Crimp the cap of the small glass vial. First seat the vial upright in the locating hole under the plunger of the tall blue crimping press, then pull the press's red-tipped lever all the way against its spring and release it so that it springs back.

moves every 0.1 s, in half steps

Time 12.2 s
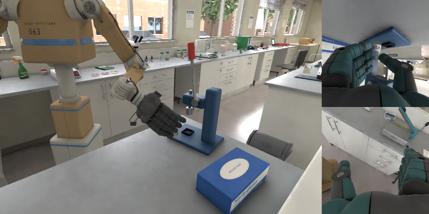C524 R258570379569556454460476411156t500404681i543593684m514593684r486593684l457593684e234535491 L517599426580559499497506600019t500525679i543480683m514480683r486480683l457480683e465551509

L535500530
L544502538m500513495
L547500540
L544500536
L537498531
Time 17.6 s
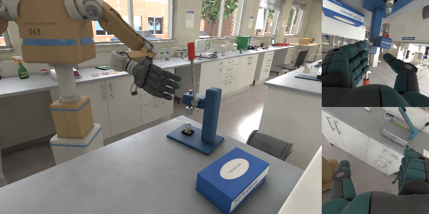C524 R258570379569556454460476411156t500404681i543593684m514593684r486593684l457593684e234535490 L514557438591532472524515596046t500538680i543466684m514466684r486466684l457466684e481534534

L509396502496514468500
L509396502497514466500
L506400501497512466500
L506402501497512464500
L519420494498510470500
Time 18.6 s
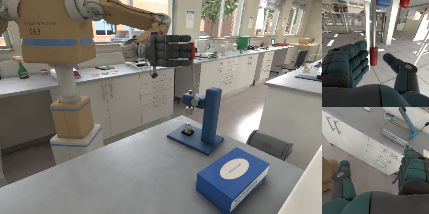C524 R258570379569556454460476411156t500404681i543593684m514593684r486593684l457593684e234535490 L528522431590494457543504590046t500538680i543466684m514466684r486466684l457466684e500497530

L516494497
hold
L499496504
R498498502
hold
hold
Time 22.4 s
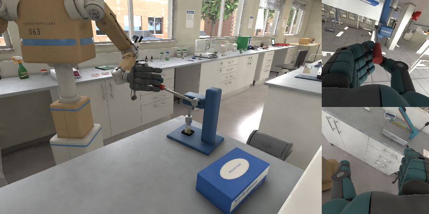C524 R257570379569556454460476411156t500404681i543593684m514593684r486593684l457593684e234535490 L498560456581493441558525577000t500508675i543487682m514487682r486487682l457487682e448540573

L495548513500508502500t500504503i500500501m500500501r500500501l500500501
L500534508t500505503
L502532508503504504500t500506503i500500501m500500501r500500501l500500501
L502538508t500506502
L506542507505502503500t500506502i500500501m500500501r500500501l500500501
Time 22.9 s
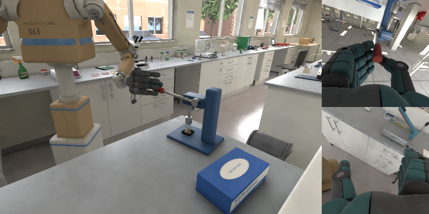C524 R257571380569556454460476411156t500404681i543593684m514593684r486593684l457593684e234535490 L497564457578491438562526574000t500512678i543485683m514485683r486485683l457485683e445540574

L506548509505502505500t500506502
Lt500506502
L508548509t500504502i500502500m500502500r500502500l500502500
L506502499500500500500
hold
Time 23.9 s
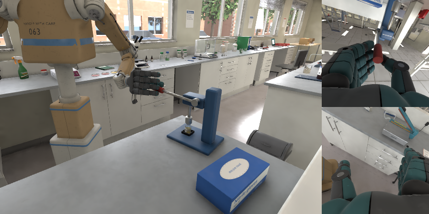C524 R257571379569556454460476411156t500404681i543593684m514593684r486593684l457593684e234535490 L497564456577490437564524573003t500516680i543486684m514486684r486486684l457486684e445540574

L503500504
L503500504500500500500
hold
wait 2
L502498502
hold
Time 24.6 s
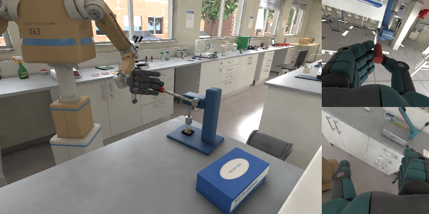C524 R257571379569556454460476411156t500404681i543593684m514593684r486593684l457593684e234535490 L497563456577490437564524573003t500516680i543487684m514487684r486487684l457487684e445540574

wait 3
L503502504t500505501i500496500m500496500r500496500l500496500
L503504505t500517501i500483500m500490500r500483500l500483500
L503504505498500502500t500523501i500479500m500474500r500479500l500479500
Lt500524500
Lt500524498i500483499m500483499r500483499l500483499
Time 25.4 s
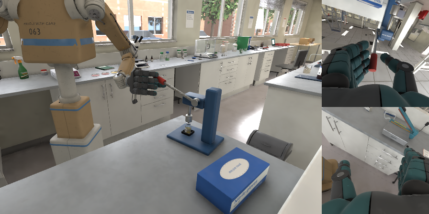C524 R257571379569556454460476411156t500404681i543593684m514593684r486593684l457593684e234535490 L497564456577490437563525573039t500532681i543468684m514468684r486468684l457468684e445540575

Lt500514499r500490499l500489499
Ll500491499
Lt500502500i500497500m500497500l500496500
Ll500499500
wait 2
L502498502
L503498504
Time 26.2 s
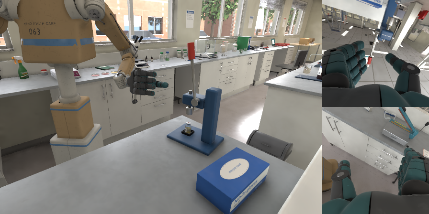C524 R257571379569556454460476411156t500404681i543593684m514593684r486593684l457593684e234535490 L497564456577490437563525573062t500545680i543458683m514458683r486458683l457458683e445540575

hold
L503498504
hold
L503500504
hold
hold
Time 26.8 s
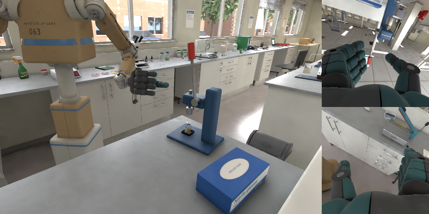C524 R257571379569556454460476411156t500404681i543593684m514593684r486593684l457593684e234535490 L498564457577490437563525573062t500545680i543458683m514458683r486458683l457458683e445539575

L501498504
L491500514
L475502526
L457504539
L445504550
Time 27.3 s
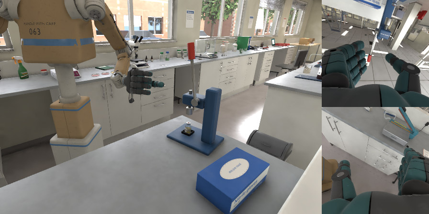C524 R258570379569556454460476411156t500404681i543593684m514593684r486593684l457593684e234535490 L490565463577490437563525573062t500545680i543458683m514458683r486458683l457458683e436539579

L439504553
L441506553
L453506542500500498500
L467504529
L485502515
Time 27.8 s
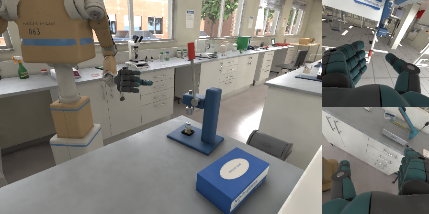C524 R257571379569556454460476412156t500404681i543593684m514593684r486593684l457593684e234535490 L476567474577490437563525574062t500545680i543458683m514458683r486458683l457458683e409536586

hold
hold
R503496504
hold
hold
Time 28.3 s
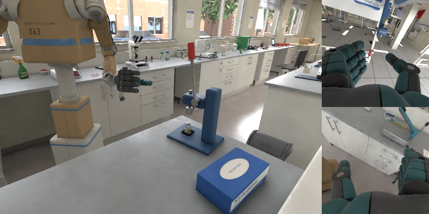C524 R257571379569556454460476411156t500404681i543593684m514593684r486593684l457593684e234535490 L477567474577490437563525573062t500545680i543458683m514458683r486458683l457458683e407536586

L502500502
L504502501
hold
hold
hold
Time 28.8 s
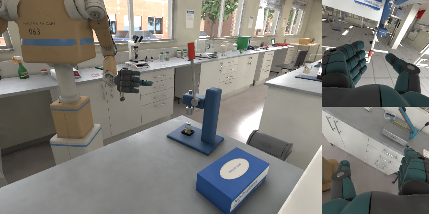C524 R257571379569556454460476411156t500404681i543593684m514593684r486593684l457593684e234535490 L477567474577490437563525573062t500545680i543458683m514458683r486458683l457458683e408536586

hold
hold
hold
hold
hold
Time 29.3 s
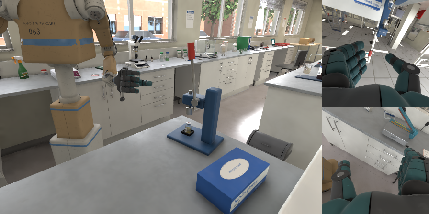C524 R257571379569556454460476411156t500404681i543593684m514593684r486593684l457593684e234535490 L477567474577490437563525573062t500545680i543458683m514458683r486458683l457458683e408536586

done
